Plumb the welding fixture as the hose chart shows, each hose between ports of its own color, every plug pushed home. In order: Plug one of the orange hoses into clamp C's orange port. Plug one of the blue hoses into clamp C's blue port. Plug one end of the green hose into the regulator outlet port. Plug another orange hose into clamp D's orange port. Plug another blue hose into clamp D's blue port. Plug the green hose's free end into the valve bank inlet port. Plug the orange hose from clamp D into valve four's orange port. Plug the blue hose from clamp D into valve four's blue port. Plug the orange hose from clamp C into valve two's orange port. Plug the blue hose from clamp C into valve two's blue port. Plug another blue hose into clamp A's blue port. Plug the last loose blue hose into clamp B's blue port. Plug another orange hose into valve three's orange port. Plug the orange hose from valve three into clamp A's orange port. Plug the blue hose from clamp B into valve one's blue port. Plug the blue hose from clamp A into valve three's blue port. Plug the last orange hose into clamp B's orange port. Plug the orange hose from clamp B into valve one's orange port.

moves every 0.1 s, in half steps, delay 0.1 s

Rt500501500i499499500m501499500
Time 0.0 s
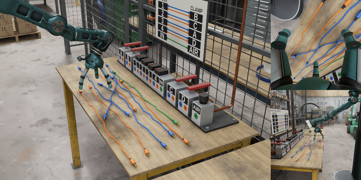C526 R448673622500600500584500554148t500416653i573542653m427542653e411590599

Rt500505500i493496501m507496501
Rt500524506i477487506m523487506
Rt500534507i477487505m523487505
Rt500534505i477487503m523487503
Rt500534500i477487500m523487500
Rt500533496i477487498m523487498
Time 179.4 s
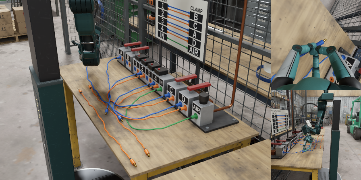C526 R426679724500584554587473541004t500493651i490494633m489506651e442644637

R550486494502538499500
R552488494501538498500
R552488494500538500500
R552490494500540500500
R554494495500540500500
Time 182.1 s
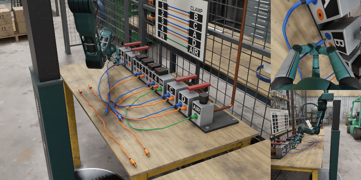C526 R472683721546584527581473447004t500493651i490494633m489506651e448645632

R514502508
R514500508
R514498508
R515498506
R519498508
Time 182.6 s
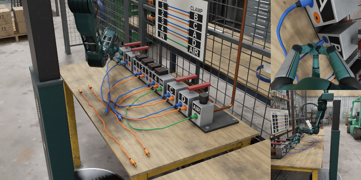C526 R475684723544585528582474449004t500493651i490494633m489506651e450644635

R524496511
R528496512
R529496515
R535494516
R531494515
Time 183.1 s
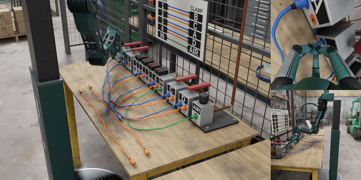C526 R478683724544586527582474449003t500495650i490494632m489506651e452643637

R524496511
R517496507
R507498504
R498500499
R491500495
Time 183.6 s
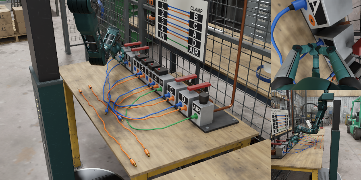C526 R478683724544585528582474449003t500495650i490494632m489506651e452643637

hold
R493500496
R494500498
R494500498m515491490
Rt500497500m497502499
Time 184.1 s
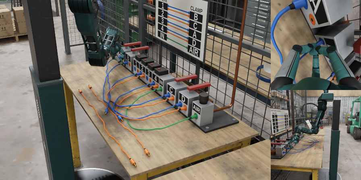C526 R478683724545585528581474448002t500495650i490494632m490506651e451644636

Rt500479504m492505500
Rt500480503m490506499
R498500499t500488503m492504501
Rt500503500m500500502
R502500499t500508499m505497502
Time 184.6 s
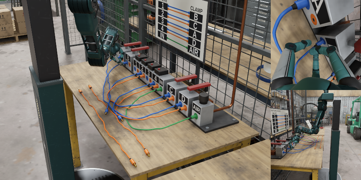C526 R477683724545585528582474449021t500477653i490494633m482511650e451644636

Rt500507499
Rt500504499
R500500500t500502500m502499500
hold
Rt500501500
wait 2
R500484487500502500500
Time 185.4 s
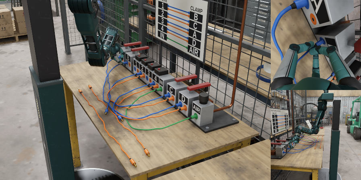C526 R477683724545585528582474449010t500486652i490494633m487507652e451644636

R500470471500506500500
R509460448500512500500
R521456429500518500500
R531460415500522500500
R538468407498524499500
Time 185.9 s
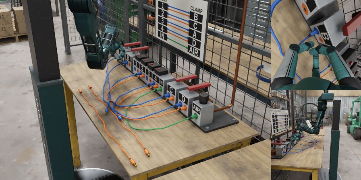C526 R479675713547585525577474442010t500486652i490494633m487507652e451646630

R541480402498526499500
R542492400498528499500
R542502400498528499500
R544506400498526499500
R544508400498526499500
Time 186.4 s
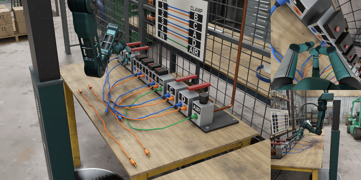C526 R490670687551585513562474426010t500486652i490494633m487507652e449650614

R543510402498528499500
R543510402498528499500
R543510402498526499500
R543508402498526499500
R543508402498528499500
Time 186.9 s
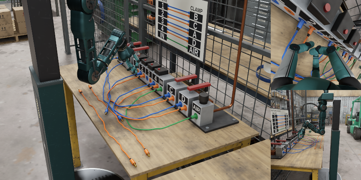C526 R501673660552585500542474413010t500486652i490494633m487507652e443651600

R542508400498528499500
R538506399498526499500
R536504398498528499500
R532502399498528499500
R528502396498528499500
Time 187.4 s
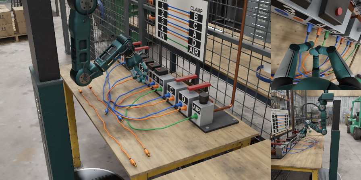C526 R512675632550586487519474405010t500486652i490494633m487507652e435651596

R524502395498528499500
R519502393498528499500
R514502394498528499500
R507500392498528499500
R502500392496528499500
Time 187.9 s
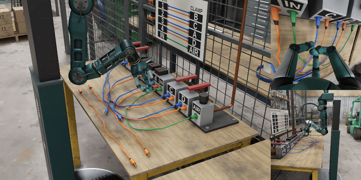C526 R517675603544586475495474404010t500486652i490494633m487507652e432651601

R496500391496528499500
R494500392498528499500
R490500391498526499500
R488500392498526499500
R486500392496528499500
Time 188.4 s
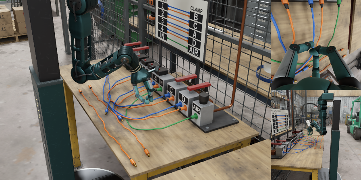C526 R516675574537585464471474408010t500486652i490494633m487507652e436651604

R486502392496528499500
R486506392498526499500
R486508392498526499500
R483516393498528499500
R482522397498528499500
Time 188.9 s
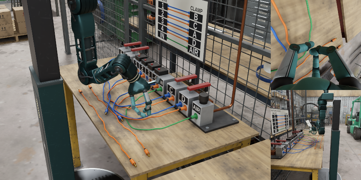C526 R511676544528585455449474418010t500486652i490494633m487507652e445651599

R483528408498524499500
R486530421498522499500
R489530438498518499500
R493526454498512499500
R497520474498506499500
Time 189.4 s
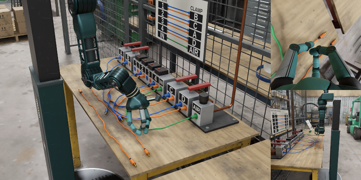C526 R506683521518584449432474431010t500486652i490494633m487507652e450651591

R500510487498504499500
R501504496
hold
hold
hold
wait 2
